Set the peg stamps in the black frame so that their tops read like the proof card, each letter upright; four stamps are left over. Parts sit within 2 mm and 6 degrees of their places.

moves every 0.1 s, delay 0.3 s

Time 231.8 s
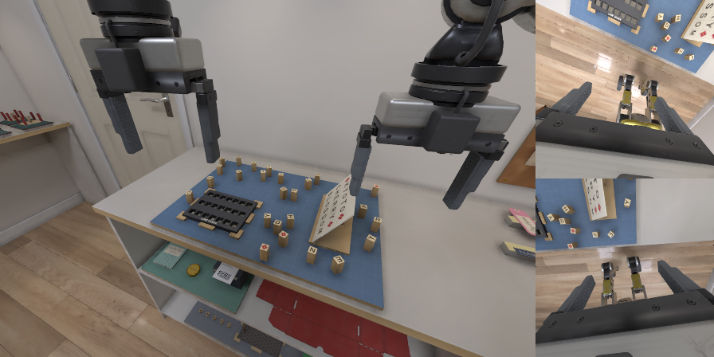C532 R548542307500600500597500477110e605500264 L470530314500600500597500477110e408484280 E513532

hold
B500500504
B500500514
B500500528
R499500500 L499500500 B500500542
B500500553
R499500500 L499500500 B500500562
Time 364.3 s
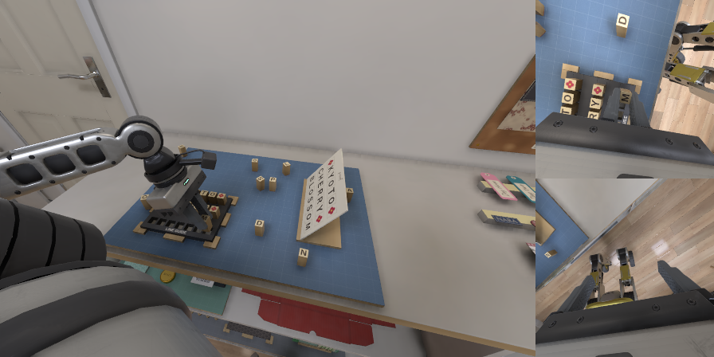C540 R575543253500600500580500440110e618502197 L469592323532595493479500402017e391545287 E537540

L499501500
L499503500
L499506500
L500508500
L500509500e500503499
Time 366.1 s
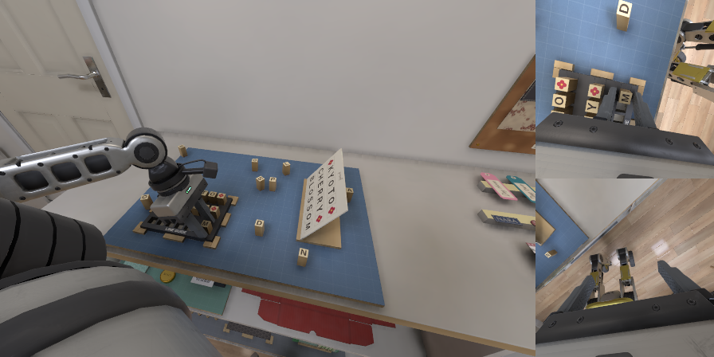C540 R575543254500600500580500440110e618502197 L468598323532595493479500402030e391545287 E537540

L493482502501505501500
L486488506501510503500e501502502
L476494511501517505500e501501503
L466498515503525507500e500499501
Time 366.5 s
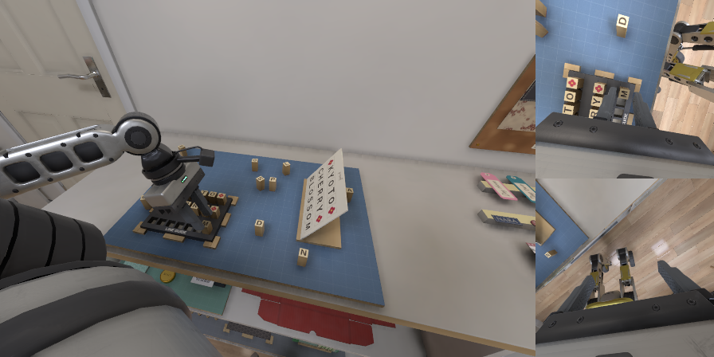C540 R575543254500600500580500440110e618502197 L468590323531595493477501403030e391545287 E537540

L457501519505531508500e500497500
L452501523506535509500e498497498
L450501524507537508500e498500495
L451500524508536507500e497495493
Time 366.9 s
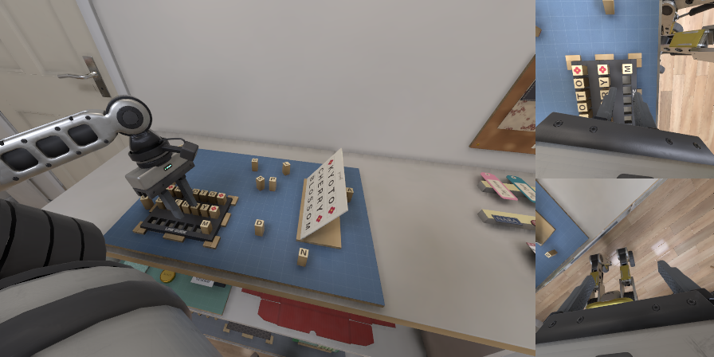C540 R575543254500600500580500440110e618502197 L455587329520597489449501414030e391545288 E537540

L456500521509532506500e495491489
L464501518508527504500
L475505514506519503500
L485509509504512502500
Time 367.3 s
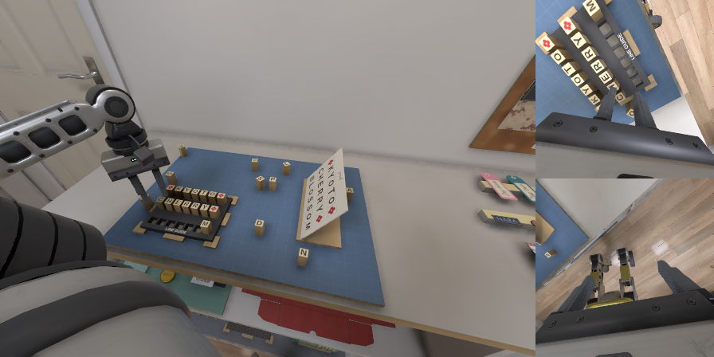C540 R575543254500600500580500440110e618502197 L436587338506599491415500447030e390544286 E537540

L493508504502506501500
L498505501
L500502500
hold
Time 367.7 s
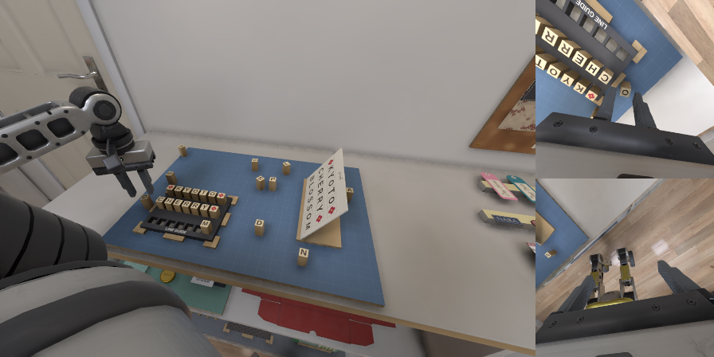C540 R575543253500600500580500440110e618502197 L425589344500600499403500476030e389542282 E537540

hold
L500506501
L500512501
L500514501
L500513501e501503501
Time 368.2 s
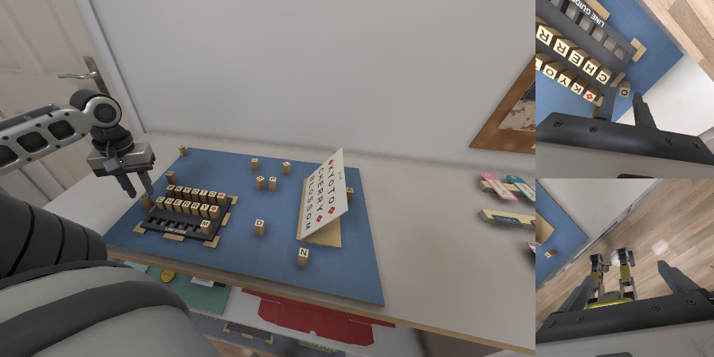C540 R575543254500600500580500440110e618502197 L424591344500600500403500477030e389542282 E537540

L500509500
L500505500500500500470
hold
hold
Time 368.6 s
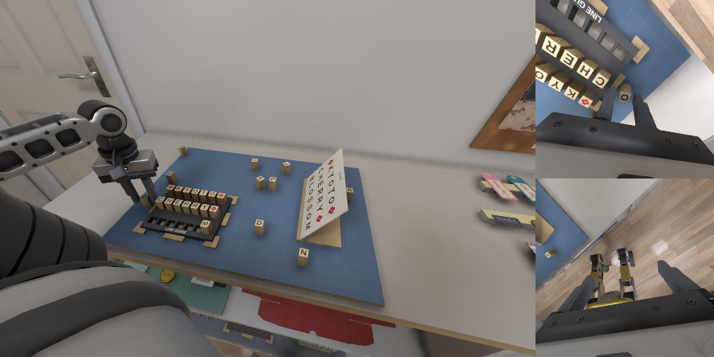C540 R575543254500600500580500440110e618502197 L424596345500600500403500477030e389542282 E537540

hold
L500499500
L500493500
L500484500
L500476500
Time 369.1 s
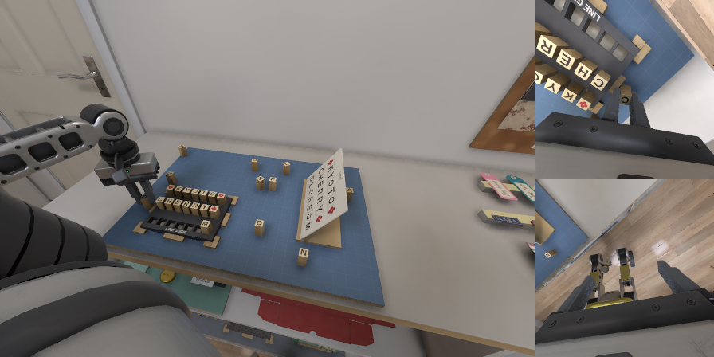C540 R575543254500600500580500440110e618502197 L424598345500600500403500477017e389542282 E537540

L501472499500499500500
L506478497500495500500e501502503
L512486494500490500500
L521493489500483500500
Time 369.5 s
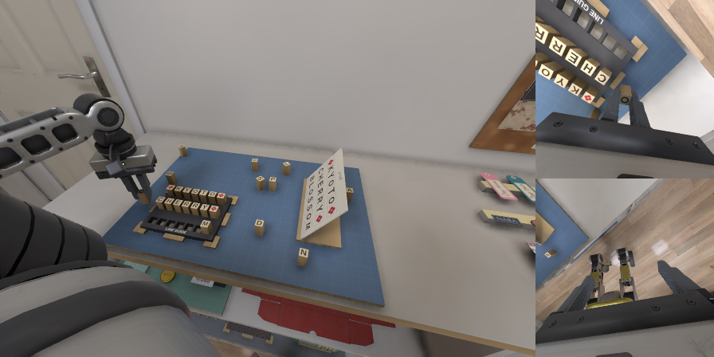C540 R575543254500600500580500440110e618502197 L424591345500600500403500477017e389542282 E537540

L529498484499475500500
L536500481499469499500e502500508
L541500479500465499500e504499513
L543500478500463500500e504497517
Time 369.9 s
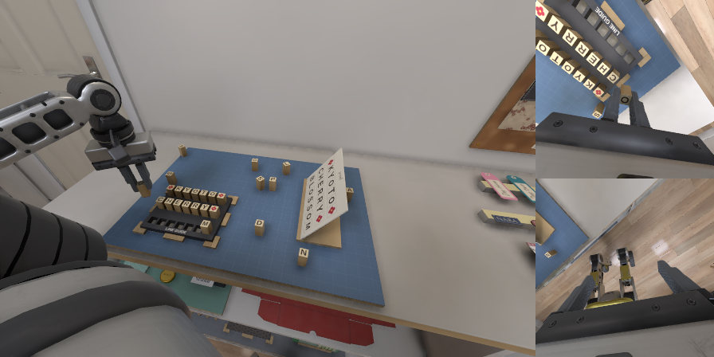C540 R575543253500600500580500440110e618502197 L429584342500600501408500462017e389542283 E537540

L542500478499464500500
L537500481500468499500
L531501483500473499500
L522504488499480499500
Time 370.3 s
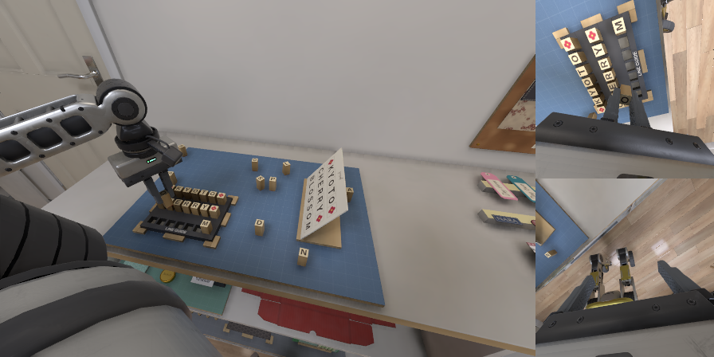C540 R575543254500600500580500440110e618501197 L447584333499600500438500422017e391541289 E537540

L513510493499487500500
L506517497500494500500
L502520499
L500515500
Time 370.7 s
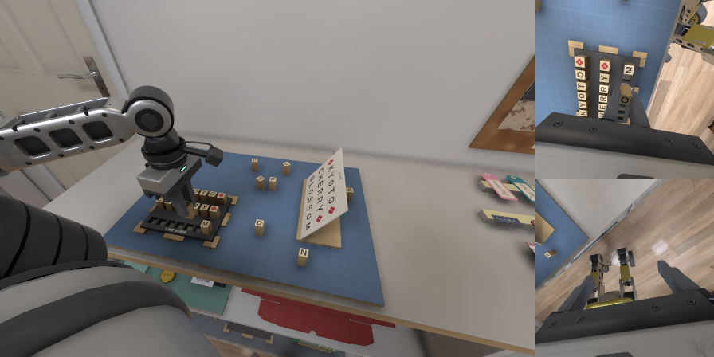C540 R575543254500600500580500440110e618502197 L460585326500600500473500404017e394537298 E537540

L499508500
L500503501
L500501500
hold
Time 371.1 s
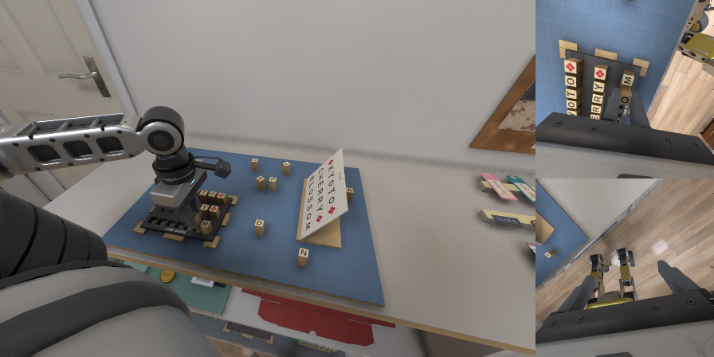C540 R575543254500600500580500440110e618502197 L462592325500600500478500402017e394536299 E537540

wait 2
L500501500
L500502500
L500505500
L500508500
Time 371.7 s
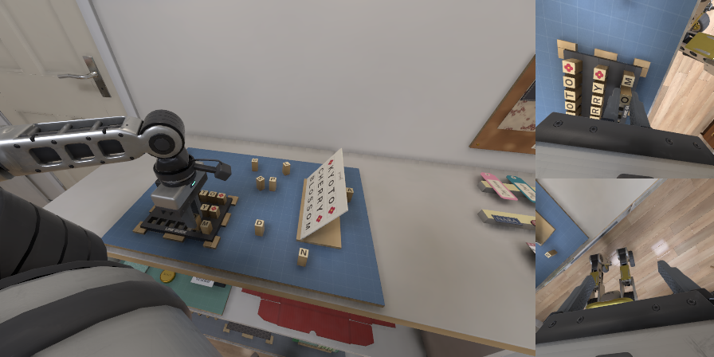C540 R575543254500600500580500440110e618502197 L462593325500600500478500402017e394536299 E537540

L500510500
L500509500e500502500
L500506500e499503499
hold
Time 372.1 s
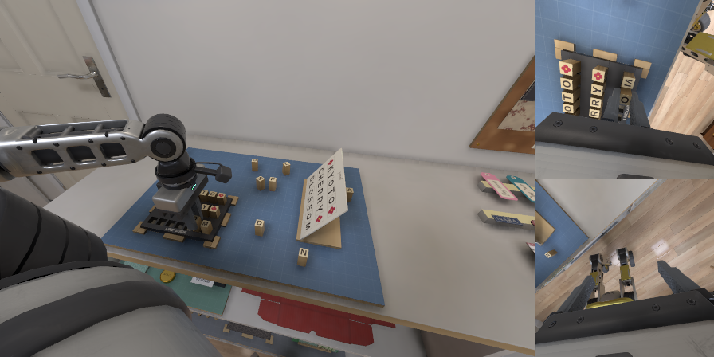C540 R575543254500600500580500440110e618502197 L462595325500600500478500402017e394536299 E537540

hold
L500501500500499500513
hold
hold
